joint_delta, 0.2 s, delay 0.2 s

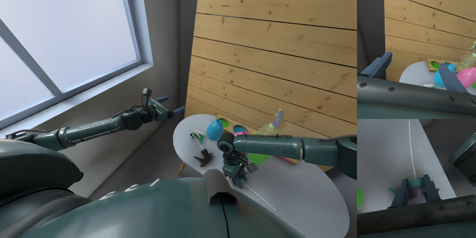R joints 73 25 -114 94 82 -97 17, 333 -203 19, -32 -52 -79, -85 52 0, 31. L joints 31 58 -53 121 -4 -26 -116, 524 156 228, 85 -48 -21, -49 -87 0, 101. Torso joints 63. Base. Camera 107 21 581, 67 18 -72, 26 -97 0

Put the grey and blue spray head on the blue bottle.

R502501501502501499501469 L595526380499407489635500 B500500500
